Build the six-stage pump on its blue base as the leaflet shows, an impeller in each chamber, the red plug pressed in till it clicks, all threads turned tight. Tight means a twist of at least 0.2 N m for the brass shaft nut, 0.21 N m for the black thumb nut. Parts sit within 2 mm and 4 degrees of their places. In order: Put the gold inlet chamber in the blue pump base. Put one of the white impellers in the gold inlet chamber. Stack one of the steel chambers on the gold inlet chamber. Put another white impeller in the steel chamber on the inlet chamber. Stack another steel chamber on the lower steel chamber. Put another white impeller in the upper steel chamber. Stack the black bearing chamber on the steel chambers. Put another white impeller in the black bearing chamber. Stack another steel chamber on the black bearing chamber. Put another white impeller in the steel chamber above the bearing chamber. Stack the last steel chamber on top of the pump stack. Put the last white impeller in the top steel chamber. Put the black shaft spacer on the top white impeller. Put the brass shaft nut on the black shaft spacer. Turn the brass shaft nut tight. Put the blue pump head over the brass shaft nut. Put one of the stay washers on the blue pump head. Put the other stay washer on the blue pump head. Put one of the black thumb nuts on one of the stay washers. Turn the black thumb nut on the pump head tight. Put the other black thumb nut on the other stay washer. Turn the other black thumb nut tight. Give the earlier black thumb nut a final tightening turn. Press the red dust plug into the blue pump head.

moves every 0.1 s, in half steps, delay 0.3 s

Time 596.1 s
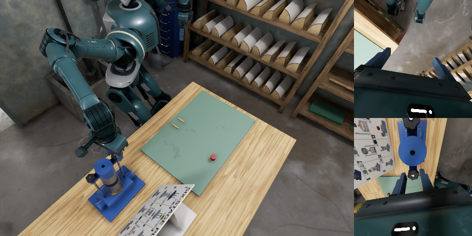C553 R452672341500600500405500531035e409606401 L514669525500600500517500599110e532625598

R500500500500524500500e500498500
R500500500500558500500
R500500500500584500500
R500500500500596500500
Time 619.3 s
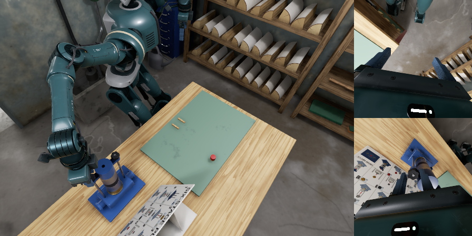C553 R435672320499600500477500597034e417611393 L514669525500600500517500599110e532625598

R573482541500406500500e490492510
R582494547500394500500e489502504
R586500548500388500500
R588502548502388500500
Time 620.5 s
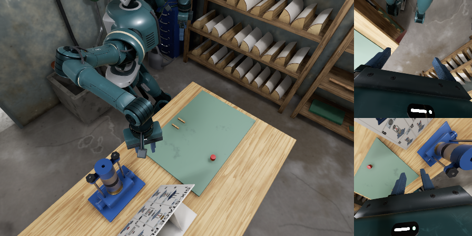C553 R481670344499600499407499463037e422613390 L514668525500600500517500599110e532625598

R589552532500482498500
R580546528500486500500
R576544525498486500500e574488500
R584548529498484498500e591466514
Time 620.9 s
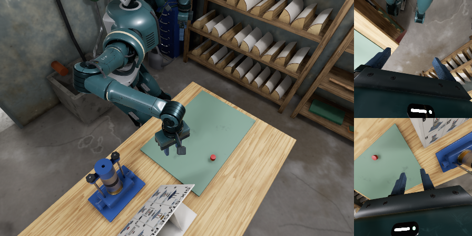C553 R504682352499600500416499446037e435622383 L514668525500600500517500599110e532625598

R595552533500482498500e604474519
R601556535500480498500e613490525
R603560535500478498500
R595564533500480498500
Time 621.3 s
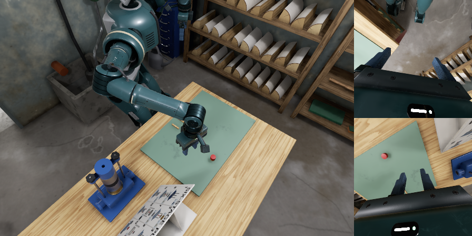C553 R523694360499600499425498434037e458620384 L514669525500600500517500599110e532625598

R582568528500484498500
R553560518498490498500
R525542508
R508522500
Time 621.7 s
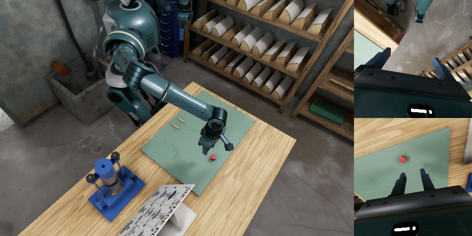C553 R543707367499600500436499423037e480624389 L514668525500600500517500599110e532625598

hold
hold
R500500500
hold
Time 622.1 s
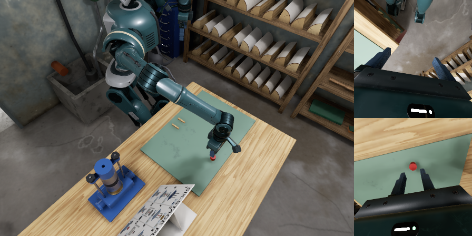C553 R548715369499600499438499422037e485628391 L514668525500600500517500599110e532625598

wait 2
R500514500
R500528500
R500542500
R500550500e524514511
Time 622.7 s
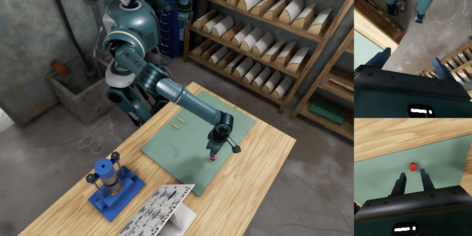C553 R548715369500600499438499422037e484627391 L514669525500600500517500599110e532625598

R500544502502500500500e538504523
R500528500500500500500e538488531
R500514498e529490525
R501506496498500500462e517496514
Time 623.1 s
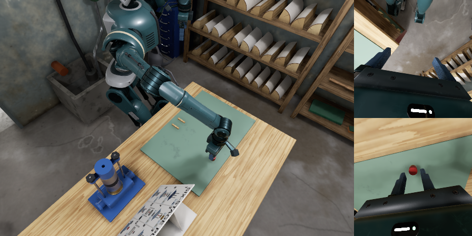C553 R548724369499600499438499422037e488631391 L514669525500600500517500599110e532625598

Re505498505
R500500500
hold
hold
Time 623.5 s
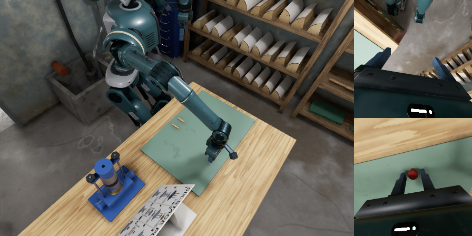C553 R548728369499600499438499422035e494629396 L514669525500600500517500599110e532625598

hold
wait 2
R500484500
R500464500
R496432499e473464492
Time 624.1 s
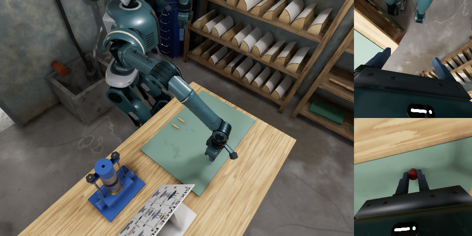C553 R548728369500600499438499422022e494629397 L514669525500600500517500599110e532625598

R490408498502498500500e457450491
R462398487502492500500e436438486
R429406476500486502500
R407418467500482500500
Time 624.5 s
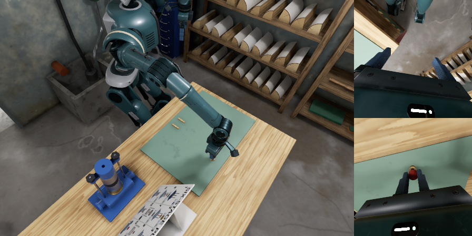C553 R548720368500600499438499422022e491625396 L514669525500600500517500599110e532625598

R398428463502478500500
R394432462502478502500
R394432462500478502500
R394432462500478502500
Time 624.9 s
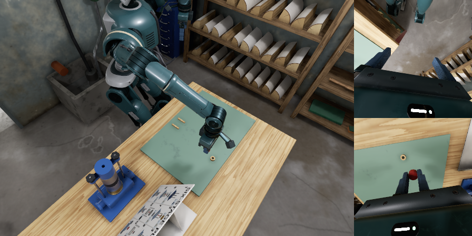C553 R533698363501600499447500415022e467610391 L514669525500600500517500599110e532625598

R394430462500478502500
R392430462499478504500e415480516
R392430460499478504500e421480522
R390432459500478502500e427486523
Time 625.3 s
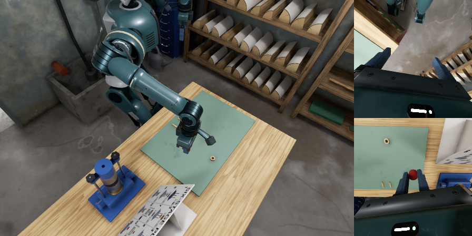C553 R513685356501600499459500409022e450607389 L514669525500600500517500599110e532625598

R388436459502480502500e431492524
R382448460502484502500e437494525
R378462459500486502500
R376478460
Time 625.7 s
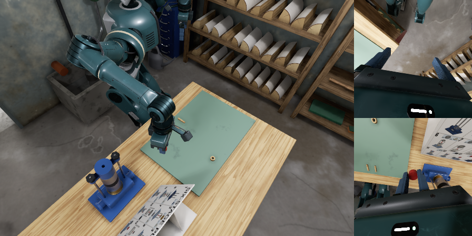C553 R491671348500600499474499403022e432603393 L514669525500600500517500599110e532625598

R374490460500496502500
R376500460
R387504465
R415504475
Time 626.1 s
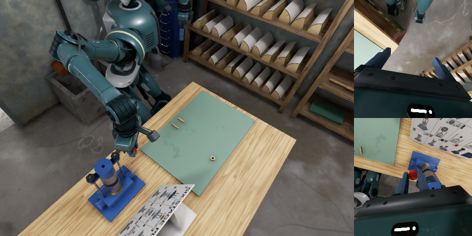C553 R462662339500600500484500401022e416604399 L514669525500600500517500599110e532625598

R446502484
R473500492
R491500496
hold
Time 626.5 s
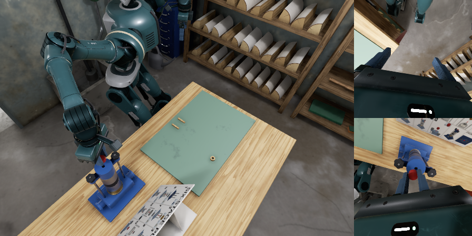C553 R441663332500600500485500401022e410607400 L514668525500600500517500599110e532625598

R500500500
hold
hold
hold
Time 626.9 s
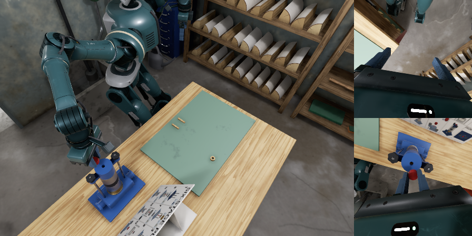C553 R439663332499600500485500401022e409607400 L514669525500600500517500599110e532625598

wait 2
R517506498
R530512494
R526520495
R513522499
R504520501
R502516500
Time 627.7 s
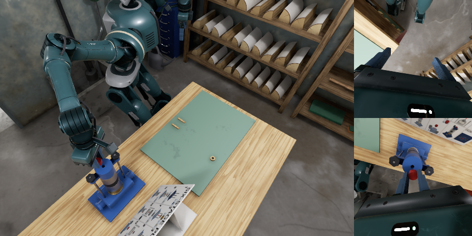C553 R443665331499600500485500401022e411608399 L514669525500600500517500599110e532625598

R500510500
R500506500
hold
hold
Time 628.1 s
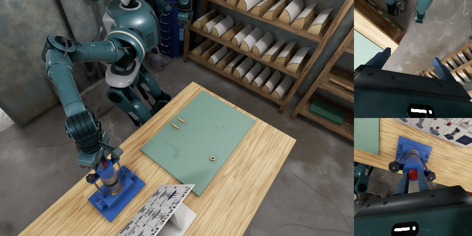C553 R444669331499600500485500401022e411609398 L514669525500600500517500599110e532625598

R500506500
R500512500
R500516500
R500520500
R500520500
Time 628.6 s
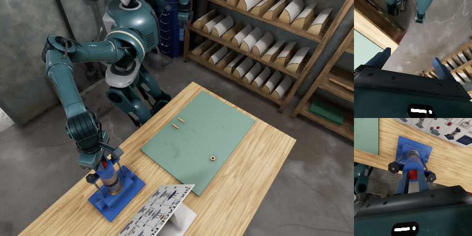C553 R444669331499600499485499401022e411609398 L514669525500600500517500599110e532625598

hold
R500514500
R500508500
R500502500
R500498500
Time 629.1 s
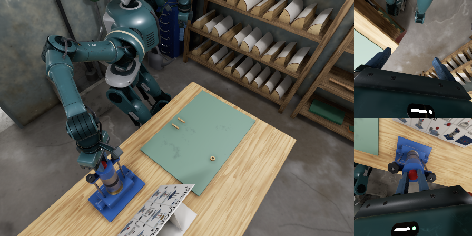C553 R444670331500600499484499401022e411609398 L514669526500600499517500599110e532625598

R500496500
R500494500
hold
hold
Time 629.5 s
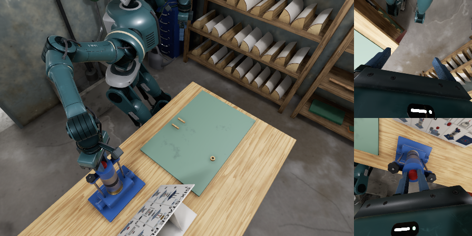C553 R444670331499600499485499401022e411609398 L514668525500600500517500599110e532625598

R500494500500500500510
R500494500500500498509
hold
hold
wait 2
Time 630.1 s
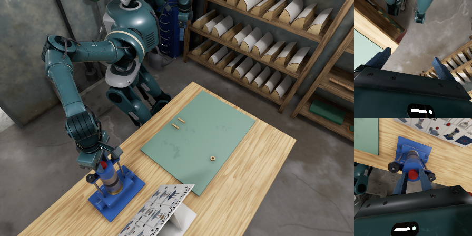C553 R444669331500600499484499401031e411609398 L514668525500600500517500599110e532625598

hold
R500486500
R499470504500500502540
R500450520500500502540
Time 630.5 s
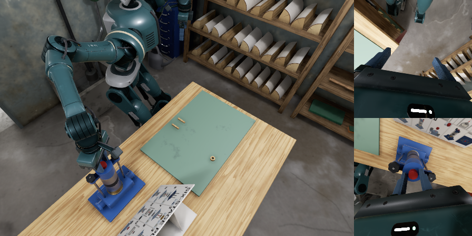C553 R444669331500600500485500401031e411609398 L514669525500600500517500599110e532625598

R501442541500500500540
R502454576500500500534e462472553
R501474605e434496559
R502486611e421526552
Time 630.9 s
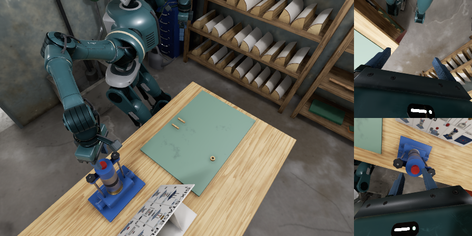C553 R444660335499600499485499401055e410604402 L514669525500600500517500599110e532625598

R502488603502500498500e428544537
R502492576e448542521
R500494547e468534507
R501498523e486522499
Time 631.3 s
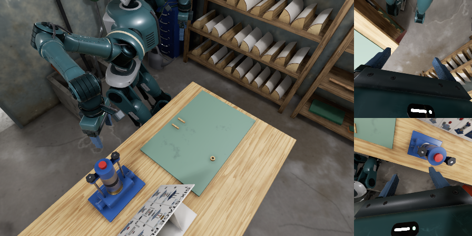C553 R444656355500600499485499401080e399605411 L514669525500600500517500599110e532625598

hold
hold
hold
hold
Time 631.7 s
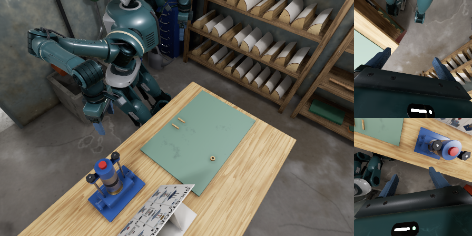C553 R444655363500600500485500401080e391612414 L514669525500600500517500599110e532625598

hold
hold
hold
hold
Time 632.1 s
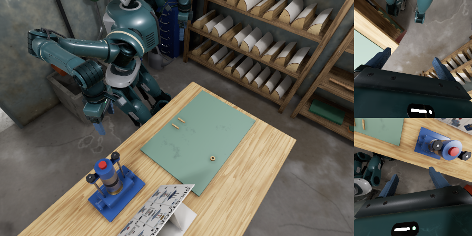C553 R444655363500600500485500401080e391612414 L514668525500600500517500599110e532625598

hold
hold
hold
hold
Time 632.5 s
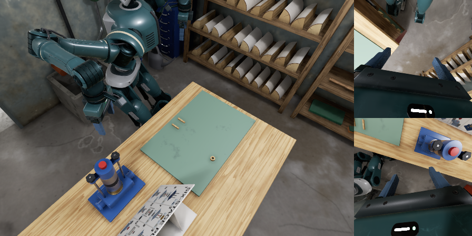C553 R444655363500600500485500401080e391612414 L514669525500600500517500599110e532625598

done
